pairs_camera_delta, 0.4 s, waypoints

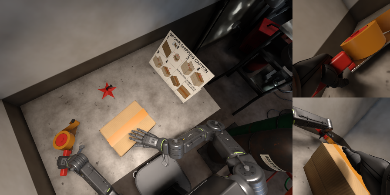R -15 239 825, -34 23 91, -87 -43 -22, 25, tips 46 87 63, 23 120 81, 4 129 86, -15 121 82, -34 103 72. L -458 359 891, -21 37 90, 98 12 18, 0, tips 13 -23 106, 15 -27 79, 5 -25 71, -4 -26 70, -16 -25 68. Base. Camera 1821, 8 -34 -94

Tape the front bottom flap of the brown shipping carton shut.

R: grip=-1 thumb thumb_x=-1 thumb_y=+0 thumb_z=+0 index index_x=+0 index_y=+0 index_z=+0 middle middle_x=+0 middle_y=+0 middle_z=+0 ring ring_x=+0 ring_y=+0 ring_z=+0 little little_x=+1 little_y=+0 little_z=+0 | L: position x=-7 y=+2 z=+20 rotation rx=+2.8 ry=-1.6 rz=+6.7 thumb thumb_x=+1 thumb_y=-8 thumb_z=-1 index index_x=-1 index_y=+2 index_z=-3 middle middle_x=+0 middle_y=+3 middle_z=-6 ring ring_x=+1 ring_y=+0 ring_z=-3 little little_x=+3 little_y=+3 little_z=-6 | base forward=+0 left=+0 turn_left=+0.0
